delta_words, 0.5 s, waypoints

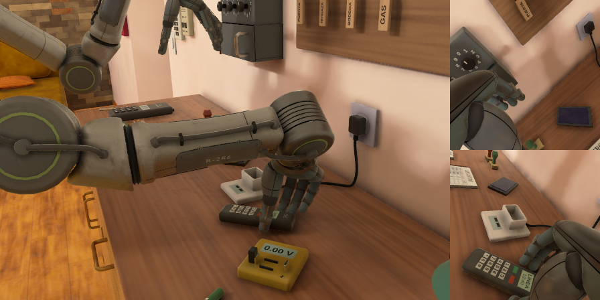R 63 374 661, -24 96 10, 36 0 93, 50, tips 18 23 148, 25 90 149, 4 91 149, -15 91 145, -33 93 130. L -92 116 1048, 0 100 0, -98 0 -19, 114, tips 18 13 147, 25 -124 148, 5 -124 149, -15 -125 145, -33 -123 122. Camera 397, -2 35 94, 100 5 0

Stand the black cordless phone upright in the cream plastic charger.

R right 0 tipaway 0 close 14t500506500i500491500m500491500r500491500l500492500 L right 0
